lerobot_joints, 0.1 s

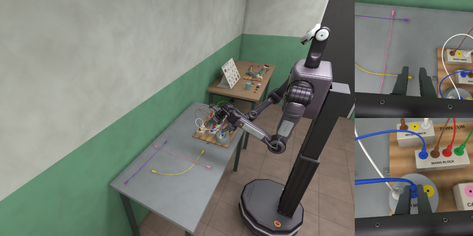R joints 25 13 -75 83 23 -65 54, 497 36 105, 62 0 -79, 1 -100 0, 11. L joints 2 9 2 113 -31 -75 34, 558 232 272, 61 1 -79, 1 -100 -1, 19. Torso joints 909. Base. Camera 122 1290 1095, 45 -70 -56, -85 -52 -4
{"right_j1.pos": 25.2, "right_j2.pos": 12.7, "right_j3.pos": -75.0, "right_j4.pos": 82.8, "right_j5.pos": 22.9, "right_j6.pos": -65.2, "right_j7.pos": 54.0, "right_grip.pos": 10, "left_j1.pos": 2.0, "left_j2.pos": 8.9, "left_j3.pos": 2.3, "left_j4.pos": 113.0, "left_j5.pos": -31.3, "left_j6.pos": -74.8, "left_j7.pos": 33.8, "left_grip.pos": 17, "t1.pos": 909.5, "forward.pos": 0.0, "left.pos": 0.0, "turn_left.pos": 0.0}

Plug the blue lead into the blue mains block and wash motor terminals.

{"right_j1.pos": 25.0, "right_j2.pos": 12.3, "right_j3.pos": -75.4, "right_j4.pos": 81.8, "right_j5.pos": 23.1, "right_j6.pos": -64.6, "right_j7.pos": 54.2, "right_grip.pos": 5, "left_j1.pos": 2.0, "left_j2.pos": 8.9, "left_j3.pos": 2.4, "left_j4.pos": 113.0, "left_j5.pos": -31.3, "left_j6.pos": -74.8, "left_j7.pos": 33.8, "left_grip.pos": 17, "t1.pos": 909.5, "forward.pos": 0.0, "left.pos": 0.0, "turn_left.pos": 0.0}
